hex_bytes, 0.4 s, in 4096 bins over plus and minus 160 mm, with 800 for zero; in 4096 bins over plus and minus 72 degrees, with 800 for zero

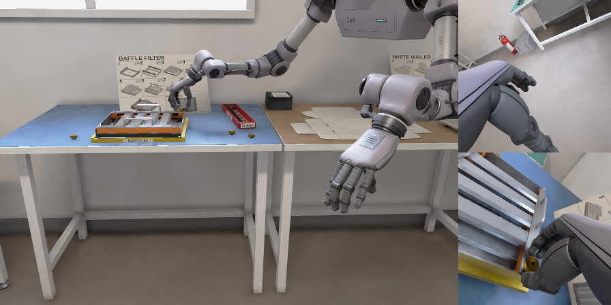R -204 372 1579, 0 100 0, -99 0 12, 31, tips 15 23 124, 22 68 126, 5 71 125, -13 70 121, -33 69 109. L 253 340 686, 0 100 0, 84 0 54, 96, tips 15 12 123, 26 -105 124, 5 -106 125, -16 -106 122, -40 -102 103. Base. Camera 1225, 0 34 94, 100 -1 0

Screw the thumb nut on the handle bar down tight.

800800800800800800D0B80184C8017F779F8018007BC8008067BB8008117BC800800800800800800800000800800800800800800800800800800800800800800800800800800
